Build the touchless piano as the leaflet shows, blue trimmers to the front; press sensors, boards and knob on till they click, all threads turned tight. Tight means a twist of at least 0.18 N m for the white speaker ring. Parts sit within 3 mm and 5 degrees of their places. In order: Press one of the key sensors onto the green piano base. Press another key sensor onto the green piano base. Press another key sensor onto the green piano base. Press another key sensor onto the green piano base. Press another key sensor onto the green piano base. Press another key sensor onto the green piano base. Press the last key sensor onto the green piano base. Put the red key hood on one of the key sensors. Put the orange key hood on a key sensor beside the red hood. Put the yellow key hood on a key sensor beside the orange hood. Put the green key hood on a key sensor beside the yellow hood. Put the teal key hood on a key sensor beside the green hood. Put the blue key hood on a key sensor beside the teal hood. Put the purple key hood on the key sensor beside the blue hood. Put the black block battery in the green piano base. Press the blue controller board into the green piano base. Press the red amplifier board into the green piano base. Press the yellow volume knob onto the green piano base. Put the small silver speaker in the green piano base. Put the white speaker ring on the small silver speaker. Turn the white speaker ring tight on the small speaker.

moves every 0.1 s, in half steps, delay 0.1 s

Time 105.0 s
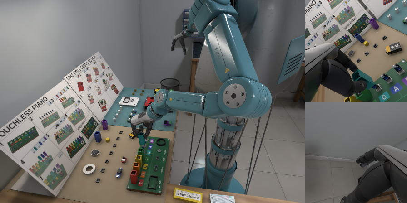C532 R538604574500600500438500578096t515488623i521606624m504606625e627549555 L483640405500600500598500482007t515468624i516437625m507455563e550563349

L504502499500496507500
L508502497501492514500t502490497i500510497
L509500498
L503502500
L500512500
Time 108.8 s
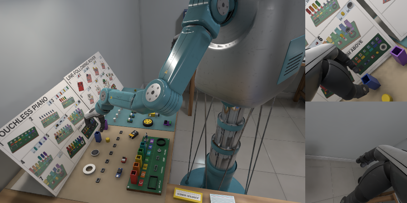C532 R538605574500600500438500578096t515488623i521606624m504606625e627550555 L427649427500600499598500478019t516477624i515429625m506456574e502577375

hold
hold
L501508502
L502518503502500499500
L504528502
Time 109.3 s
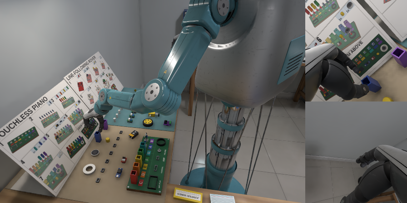C532 R538604574500600500438500578096t515488623i521606624m504606625e627550555 L427651428500600500598500478019t516477624i515429625m506456574e502577376

L503534500
L503530500
L501522502
L500512500
hold
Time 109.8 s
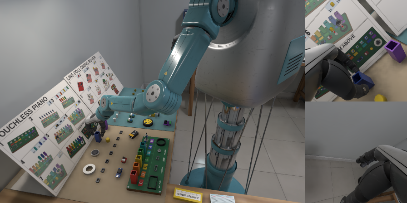C532 R538604574500600500438500578096t515488623i521606624m504606625e627550555 L428657428500600500598500478019t516477624i515429625m506456574e503580379

hold
Lt500498500i500503500
Lt500496500i500505500
Li500505500
Lt500496500i500505500
Lt499496500i500505500
Li500505500
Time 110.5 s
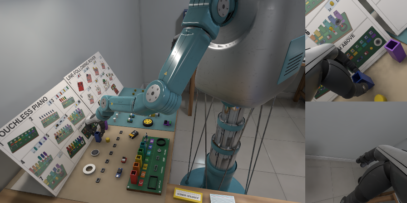C532 R538604574500600500438500578096t515488623i521606624m504606625e627550555 L428657428500600500598500478011t516472624i515435626m506456574e503580379

Lt499496500i500505500
Lt500499499i500503499
Lt501494499i501506498m500500498
Lt501490497i501509496m500500497
Lt501489497i501509497m500500497
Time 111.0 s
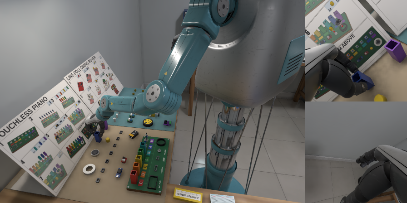C532 R538604574500600500438500578096t515488623i521606624m504606625e627550555 L428657428500600500598500478008t515471624i515439625m506456573e503580379

Lt501488497i501510497m500500497
Lt501489497m500500497
Lm500500497
Li502510497m500500497
L500496500
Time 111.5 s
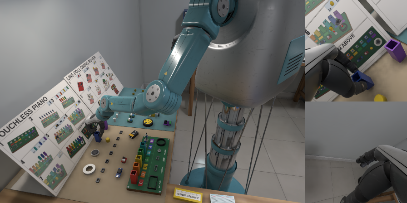C532 R538604574500600500438500578096t515488623i521606624m504606625e627550555 L428657428500600500598500478007t515470624i515439625m506456569e503580379

L502484499m500500497
L506470498
L531456492m500500497
L560448487
L587456480500498500500m500499497
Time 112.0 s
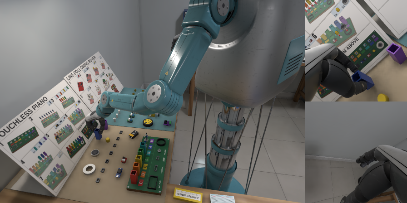C532 R538605574500600500438500578096t515488623i521606624m504606625e627550555 L432650427500600500598500478007t515470624i516439625m506456565e507577371

L604472475e570486440
L612480473499498498500e578486444
L612482473499498498500e584486452
L612482473e590484457
L612482473500496500500e595478464
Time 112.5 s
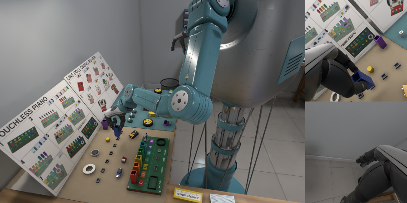C532 R538605574500600500438500578096t515488623i521606624m504606625e627550555 L459642420500600500598500480008t515470624i516439625m506455562e528573357

L609486476
L599490478
L571500484
L543508490
L519508496
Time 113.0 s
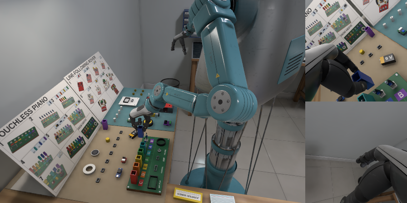C532 R538604574500600500438500578096t515488623i521606624m504606625e627549555 L483640414500600500598500482008t515470624i516439625m506455562e548568353

hold
hold
L502502499498494501500
L504504499500490503500
L503512500500492503500
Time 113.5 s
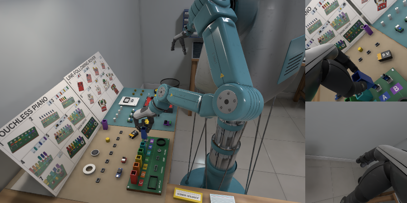C532 R538604574500600500438500578096t515488623i521606624m504606625e627549555 L485641414499600500599501484008t515470624i516439625m506455562e551569354

L501522502t502490497i501510497
L500532500
L500538500
L500540500
L500538500e498512511
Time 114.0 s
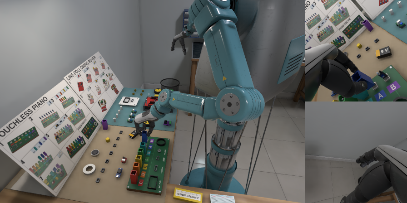C532 R538604574500600500438500578096t515488623i521606624m504606625e627549555 L485648414498600500599502487008t516470624i516439625m506455562e552573358

L500532500e496510508
L500522500
hold
L500502500
hold
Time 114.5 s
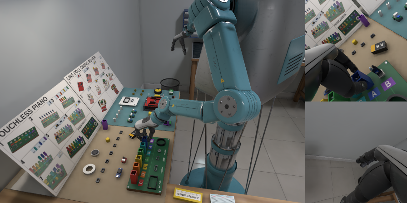C532 R538604574500600500438500578096t515488623i521606624m504606625e627549555 L485654414498600500599502487008t516470624i516439625m506455562e552575359

hold
Lt501495499i501505499
L500498500t500499500i500500501
Lt500501500i500499500
L500498500t500502500i500499499
Lt500502500i500498499
L500496500t500503500i500497500
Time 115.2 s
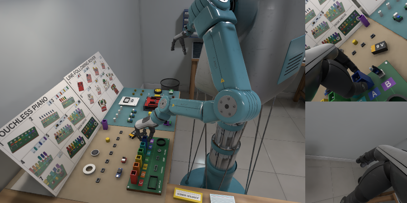C532 R538604574500600500438500578096t515488623i521606624m504606625e627549555 L485653414498600500599502487011t516472624i516436625m506455562e552575359

L500480500t500505500i500493500m500501504
L498460501m500501506
L494434505m500500506
L481420512m500500506
L451448532m500500505e446512501
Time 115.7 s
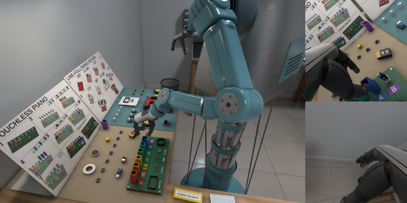C532 R538604574500600500438500578096t515488623i521606624m504606625e627549555 L483641415498600500599502487019t515477624i516429625m506455569e550571355

L422488553500496500500m500501505e418544534
L405514564
L404520565500496497500
L405520564502496499500
L405520564500496500500
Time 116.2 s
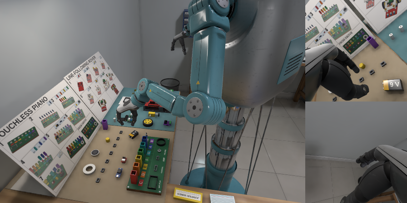C532 R538604574500600500438500578096t515488623i521606624m504606625e627549555 L460642431499600500599501490019t515477624i516429625m506457574e528583370

L405522564500496500500
L405522564502496499500
L408520561502496499500e428508581
L418516554e435500576
L440512540501498502500e454498559
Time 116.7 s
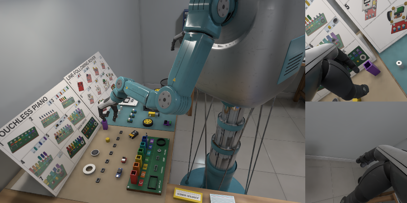C532 R538604574500600500438500578096t515488623i521606624m504606625e627549555 L436648447501600500600499493019t515477624i516429625m506457574e509588392

L462510526501498502500
L484506512
hold
L500500500
L500500500
hold
L503508500
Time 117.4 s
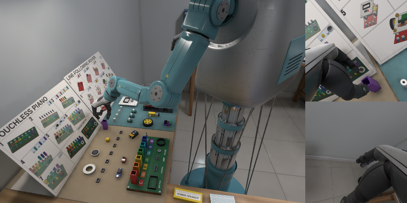C532 R538604574500600500438500578096t515488623i521606624m504606625e627549555 L431649450500600500600500494019t515477624i516429625m506457574e506587397

L503516500
L503526500
L501532502
L500530500
L500522500
